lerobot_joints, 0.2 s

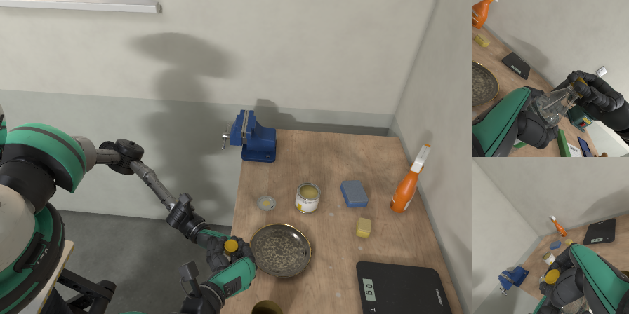R joints 114 38 -119 104 65 8 114, 510 87 241, -22 93 -29, 97 24 1, 4, tips 18 29 123, 17 49 123, 6 47 61, -10 42 56, -22 41 51. L joints 22 51 -38 121 13 -16 126, 506 46 157, 25 -96 -8, -97 -26 3, 23, tips 15 -33 121, 22 -76 124, 4 -67 124, -12 -73 120, -28 -102 103. Torso joints 280. Camera 568 -348 888, -9 74 -67, 99 12 0
{"right_j1.pos": 114.3, "right_j2.pos": 37.6, "right_j3.pos": -119.0, "right_j4.pos": 103.8, "right_j5.pos": 64.8, "right_j6.pos": 8.2, "right_j7.pos": 114.1, "right_grip.pos": 5, "right_thumb_x.pos": 18.2, "right_thumb_y.pos": 28.7, "right_thumb_z.pos": 122.9, "right_index_x.pos": 17.3, "right_index_y.pos": 49.5, "right_index_z.pos": 122.6, "right_middle_x.pos": 5.6, "right_middle_y.pos": 46.6, "right_middle_z.pos": 60.6, "right_ring_x.pos": -10.4, "right_ring_y.pos": 42.4, "right_ring_z.pos": 55.9, "right_little_x.pos": -21.9, "right_little_y.pos": 41.4, "right_little_z.pos": 51.0, "left_j1.pos": 22.4, "left_j2.pos": 50.5, "left_j3.pos": -37.7, "left_j4.pos": 121.4, "left_j5.pos": 12.6, "left_j6.pos": -15.8, "left_j7.pos": 126.2, "left_grip.pos": 24, "left_thumb_x.pos": 14.7, "left_thumb_y.pos": -33.3, "left_thumb_z.pos": 121.4, "left_index_x.pos": 22.0, "left_index_y.pos": -76.3, "left_index_z.pos": 123.8, "left_middle_x.pos": 4.1, "left_middle_y.pos": -66.7, "left_middle_z.pos": 123.9, "left_ring_x.pos": -11.8, "left_ring_y.pos": -72.8, "left_ring_z.pos": 119.7, "left_little_x.pos": -28.4, "left_little_y.pos": -101.7, "left_little_z.pos": 103.5, "t1.pos": 279.7}

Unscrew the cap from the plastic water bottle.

{"right_j1.pos": 116.3, "right_j2.pos": 37.6, "right_j3.pos": -120.8, "right_j4.pos": 104.2, "right_j5.pos": 64.3, "right_j6.pos": 8.8, "right_j7.pos": 115.6, "right_grip.pos": 4, "right_thumb_x.pos": 18.2, "right_thumb_y.pos": 28.7, "right_thumb_z.pos": 121.9, "right_index_x.pos": 17.3, "right_index_y.pos": 50.5, "right_index_z.pos": 121.6, "right_middle_x.pos": 5.6, "right_middle_y.pos": 46.2, "right_middle_z.pos": 61.5, "right_ring_x.pos": -10.6, "right_ring_y.pos": 42.8, "right_ring_z.pos": 55.7, "right_little_x.pos": -21.2, "right_little_y.pos": 40.6, "right_little_z.pos": 51.2, "left_j1.pos": 22.3, "left_j2.pos": 50.6, "left_j3.pos": -37.7, "left_j4.pos": 121.4, "left_j5.pos": 12.7, "left_j6.pos": -15.7, "left_j7.pos": 126.3, "left_grip.pos": 9, "left_thumb_x.pos": 19.7, "left_thumb_y.pos": -68.8, "left_thumb_z.pos": 104.7, "left_index_x.pos": 20.2, "left_index_y.pos": -56.5, "left_index_z.pos": 120.8, "left_middle_x.pos": 4.2, "left_middle_y.pos": -61.6, "left_middle_z.pos": 122.2, "left_ring_x.pos": -12.3, "left_ring_y.pos": -67.3, "left_ring_z.pos": 118.5, "left_little_x.pos": -28.3, "left_little_y.pos": -101.7, "left_little_z.pos": 103.5, "t1.pos": 279.8}
